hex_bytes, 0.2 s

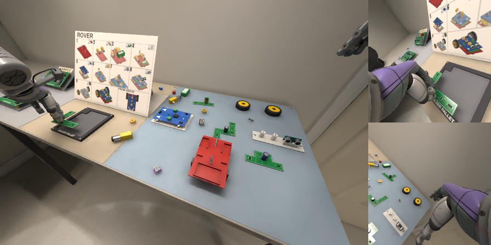R 366 73 282, 0 100 0, 9 0 100, 96, tips 15 -12 123, 21 106 124, 4 106 125, -13 107 122. L -432 284 359, 1 100 -1, 69 -1 -73, 10, tips 16 -32 124, 24 -57 125, 6 -57 125, -10 -41 62. Head 5 41. Camera 340, 0 65 76, 100 0 0

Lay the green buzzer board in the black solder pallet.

80080080080080080000080080080080080080080080080080080080080380181F800800800FFF800800800800800800800800800800800800800800
